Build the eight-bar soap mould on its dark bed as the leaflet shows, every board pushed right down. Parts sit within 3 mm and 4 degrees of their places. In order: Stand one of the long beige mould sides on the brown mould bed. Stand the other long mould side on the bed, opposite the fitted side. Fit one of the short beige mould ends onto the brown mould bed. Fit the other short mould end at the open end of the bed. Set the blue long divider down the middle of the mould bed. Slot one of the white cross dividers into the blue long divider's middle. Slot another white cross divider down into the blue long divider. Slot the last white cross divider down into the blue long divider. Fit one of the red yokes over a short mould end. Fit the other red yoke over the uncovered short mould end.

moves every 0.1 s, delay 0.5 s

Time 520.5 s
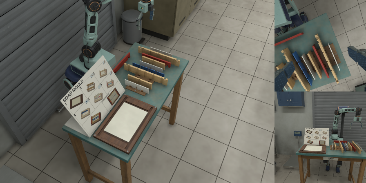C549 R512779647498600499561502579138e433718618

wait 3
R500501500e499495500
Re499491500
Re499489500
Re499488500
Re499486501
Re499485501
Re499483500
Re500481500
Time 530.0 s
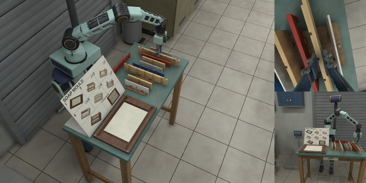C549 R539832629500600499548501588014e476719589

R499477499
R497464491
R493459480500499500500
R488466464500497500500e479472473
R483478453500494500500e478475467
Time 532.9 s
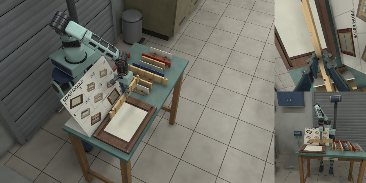C549 R476814515501600499412501548013e405693529

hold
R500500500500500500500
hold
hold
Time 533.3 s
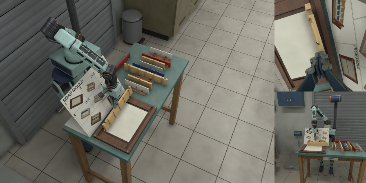C549 R462821498501600500412501548000e396698523

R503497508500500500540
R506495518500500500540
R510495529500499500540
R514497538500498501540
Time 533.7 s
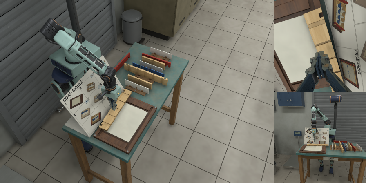C549 R461822497501600500412501548000e396699522

R516501545500497501540
R516506547501496501532
R513512540501497501500e520501501
R510518531501498500500
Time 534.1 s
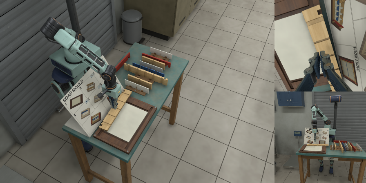C549 R462821501501600500412501548009e396697524

R506519518501499500500
R503515508
R501508502
hold
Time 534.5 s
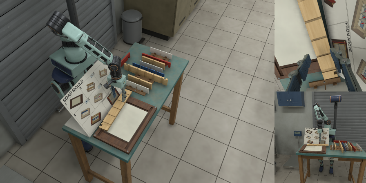C549 R469821519500600499410500544064e405693529

hold
R501506499
R502512499
R501514499
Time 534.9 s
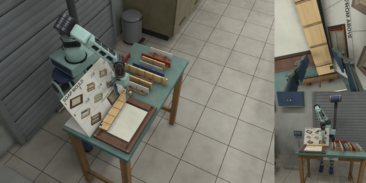C549 R472829528500600500409500543068e412696528

R500513500
R500511500
R500509500
R500506500
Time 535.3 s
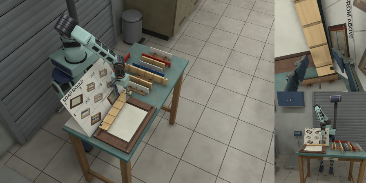C549 R472830528500600500410500543068e413697527

hold
hold
R500500500500500500460
R500500500500500500460
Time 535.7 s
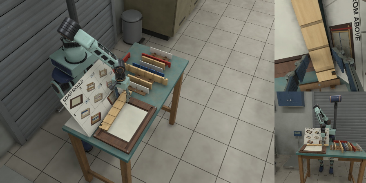C549 R473836528500600500409500542068e416700524

R500500500500500500460
R500500500500500500460
R500500499500500500490
R500500499500500500490
R500500500500500500490
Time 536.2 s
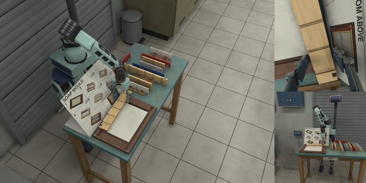C549 R473837528500600500409500543067e417700524

hold
hold
hold
hold
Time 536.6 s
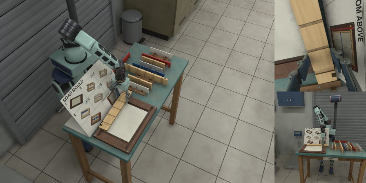C549 R473837528500600500409500543057e417700524

R500489500
R503478498
R517476489
R534480479e507510492
R547488476500504501500e520520487
R552493476500511501500
R550497482501523502500
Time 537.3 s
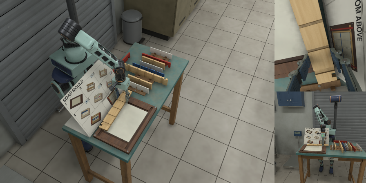C549 R473836528500600500410500543057e416699525

R545499488501535503500
R540501493501540502500
R537501497502542502500e530516505
R535503500503543502500e527517505
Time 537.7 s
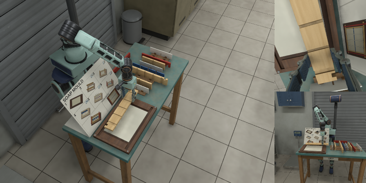C549 R486827520499600501411499545057e418703522

R536504502503543502500e527516507
R536505505503542501500e525514508
R536507507503541500500e523514509
R535511508503536500500
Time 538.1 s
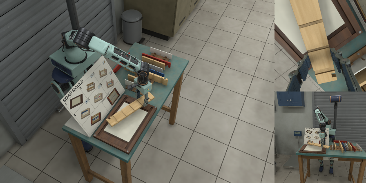C549 R506826514497600505441494581057e435712522

R531513508502528500500
R521515505501517499500
R511514503500507499500
R504508501
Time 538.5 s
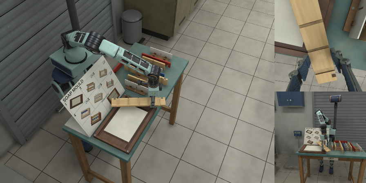C549 R523828515500599512504488599057e447720524

hold
hold
hold
R501496497500499501500
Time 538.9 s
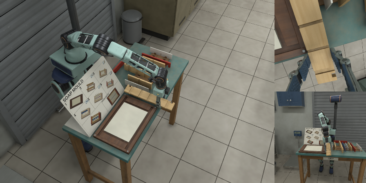C549 R536834518507599513546485588057e455727528

R502493495
R501498496
R500505499
R500509500
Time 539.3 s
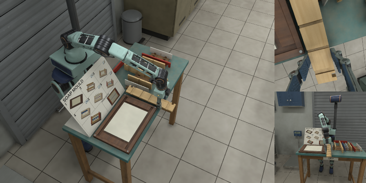C549 R537836518508599513547485587057e456728528

R500509501
R500508500
R499506500
hold
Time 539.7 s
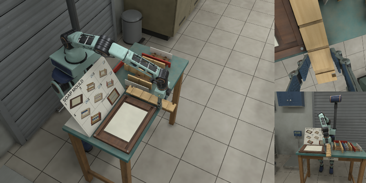C549 R538835516507599513546485587057e457729528

R500501500500500500510
hold
hold
hold
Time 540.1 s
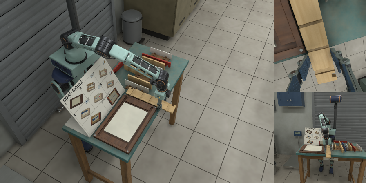C549 R538839517507599513546485587057e458731528

hold
hold
hold
hold
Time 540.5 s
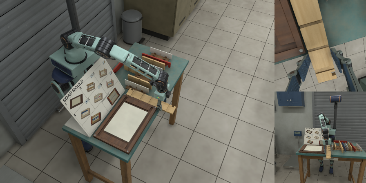C549 R538840516507599513546485587065e458731527

hold
R500496500
R500491500
R500482500
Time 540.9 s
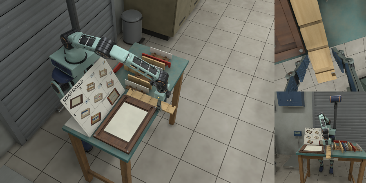C549 R538840516507599513546485587067e458731527

R500477501499500500463
R502484508496500502500
R503495516493500505500
R501500521491500506500
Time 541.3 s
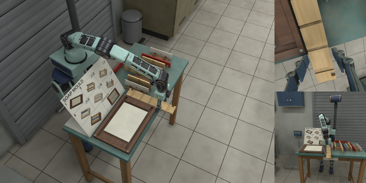C549 R538838517507599513546485587067e458731528

R493501521489500506500
R482502519489499505500e504480522
R474503517490499505500e499478519
R472503515491500505500e499480520
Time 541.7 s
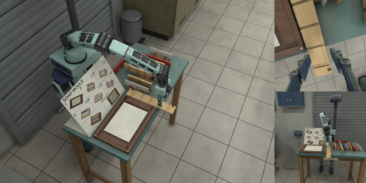C549 R538831519505599509547490588051e457725530

R474502514492500505500e500484519
R481502510494500504500
R488502505496500503500
R495501503
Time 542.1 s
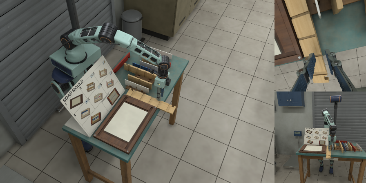C549 R533832527497600493547507588030e462719541

hold
hold
R500500500
R500501500
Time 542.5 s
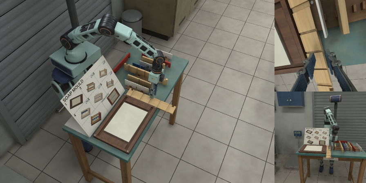C549 R523833533491598482546520587030e461711549

R500508499
R500514499500501500500
R500513498
R499507498
R498502497
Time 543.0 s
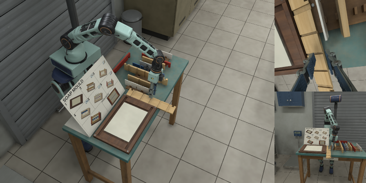C549 R523833533490598482546521586030e461711550

R498500496
R498500495
R497500495
R497500494
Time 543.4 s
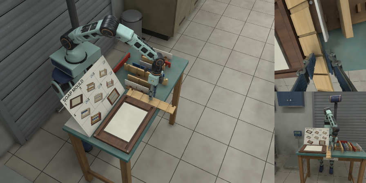C549 R523838532490598482546521586030e463713549

R497500494
hold
hold
R498500496
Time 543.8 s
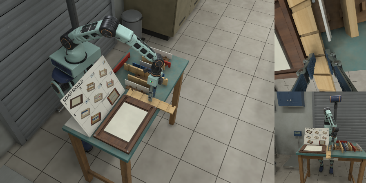C549 R522838530490598482546521586030e463713548

hold
R498499496
R498497496
R498495496
R498494496
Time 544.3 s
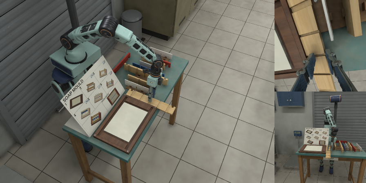C549 R521838530491598482546520586031e462713548

R497493495
R497492494
R497492493
R496492492
R496492491501500499500
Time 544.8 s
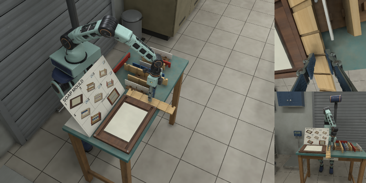C549 R521837530491598483546520586031e461712548

R495493490503500498500
R495494489505500498500
R494496489505500498500
R494498489505501497500
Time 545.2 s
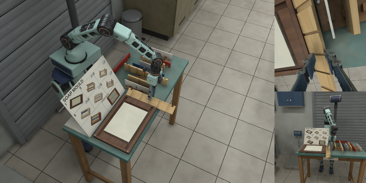C549 R521833529491598483546520586031e460710547

R494499489505501497500
R495500488505500498500
R495501489504500498500
R496502490503500498500
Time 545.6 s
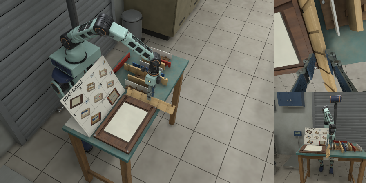C549 R519829526493599488547514587030e455708544

R496503492502500499500
R498503495501500500500
R499503497
hold
